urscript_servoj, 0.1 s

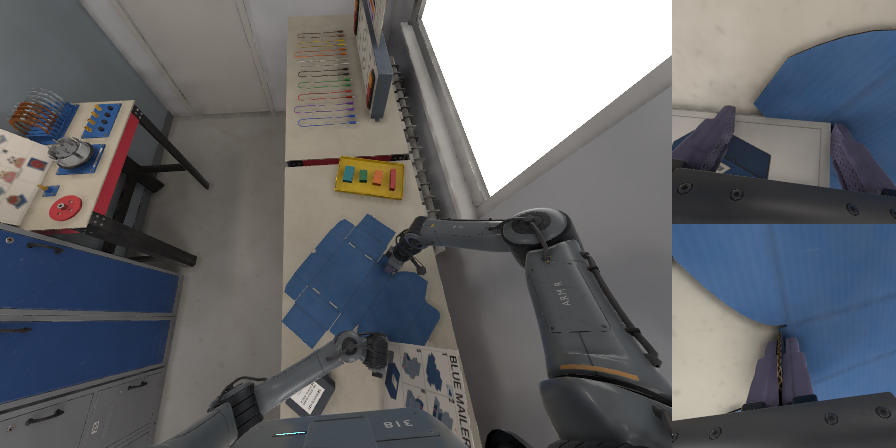R joints 70 29 -134 74 -33 13 93, 386 -231 19, -22 20 -96, -71 64 29, 7. L joints -2 1 -67 82 -38 -67 -2, 88 -153 30, -18 -24 -95, 95 -29 -11, 94. Torso joints 665. Base. Head -4 67. Camera 218 -4 924, 39 -3 -92, -7 -100 0
servoj([1.2227, 0.4997, -2.3424, 1.2868, -0.5841, 0.2270, 1.6176]) # right
rq_move(237) # right
servoj([-0.0299, 0.0222, -1.1756, 1.4309, -0.6555, -1.1628, -0.0401]) # left
rq_move(1) # left
set_torso([0.665])
set_base([0.000, 0.000, 0.0000])
set_head([-0.0721, 1.1739])

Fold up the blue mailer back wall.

servoj([1.2205, 0.5001, -2.3418, 1.2875, -0.5820, 0.2255, 1.6184]) # right
rq_move(255) # right
servoj([-0.0335, 0.0280, -1.1812, 1.4378, -0.6516, -1.1636, -0.0378]) # left
